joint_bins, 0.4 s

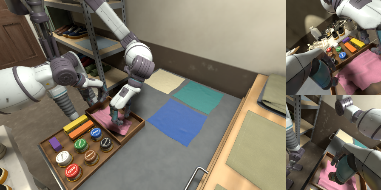R joints 16 47 -49 132 47 -66 -18, 303 -66 114, -3 -7 -100, 20 98 -8, 25, tips 21 35 153, 30 80 154, 6 81 155. L joints 38 22 -52 99 67 -73 -51, 495 -88 108, 1 -5 -100, 20 98 -4, 25, tips 21 -35 153, 30 -81 154, 6 -80 155. Torso joints 562. Base. Camera 804 -412 606, -39 66 -64, 87 50 -2

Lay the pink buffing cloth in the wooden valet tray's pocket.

128 127 127 125 126 129 127 80 128 122 128 128 134 128 128 133 128 126 128 128 125 129 131 125 82 128 134 128 128 123 128 128 122 128 128 128 128 128
